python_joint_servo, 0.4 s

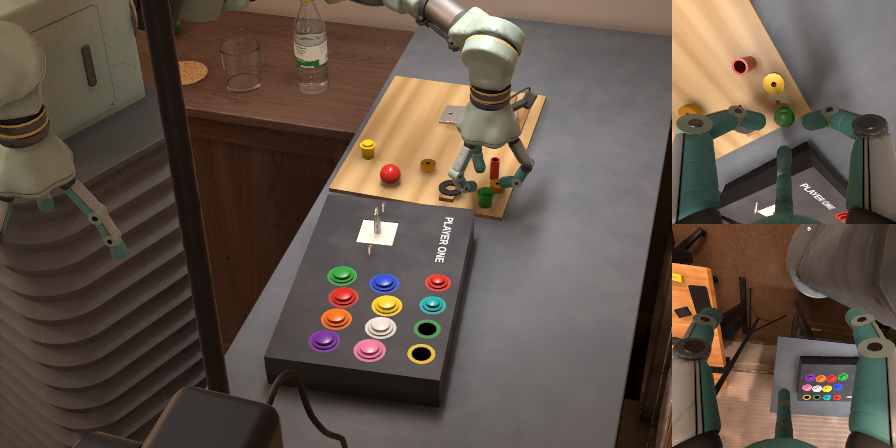R joints 103 42 -72 138 -107 125 146, 305 -168 274, 0 0 -100, 0 100 0, 142, tips 0 -82 147, 71 41 147, -71 41 147. L joints 62 70 -67 89 -132 104 6, 455 494 53, 0 -1 -100, 93 36 0, 44, tips 0 30 133, 26 -15 133, -26 -15 133. Torso joints 409. Base. Camera 1208 -625 1022, -55 57 -61, 74 67 -5
right.servo_j([1.797, 0.737, -1.248, 2.405, -1.864, 2.182, 2.546])
right.gripper.move(0.142)
right.move_thumb(0.000, -0.082, 0.147)
right.move_index(0.071, 0.041, 0.147)
right.move_middle(-0.071, 0.041, 0.147)
left.servo_j([1.081, 1.221, -1.166, 1.561, -2.302, 1.823, 0.112])
left.gripper.move(0.044)
left.move_thumb(0.000, 0.030, 0.133)
left.move_index(0.026, -0.015, 0.133)
left.move_middle(-0.026, -0.015, 0.133)
torso.move(0.409)
base.move(0.000, 0.000, 0.000)

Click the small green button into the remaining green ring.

right.servo_j([1.798, 0.737, -1.248, 2.406, -1.864, 2.182, 2.547])
left.servo_j([1.065, 1.223, -1.162, 1.554, -2.298, 1.805, 0.126])
left.move_thumb(0.000, 0.030, 0.132)
left.move_middle(-0.026, -0.015, 0.132)
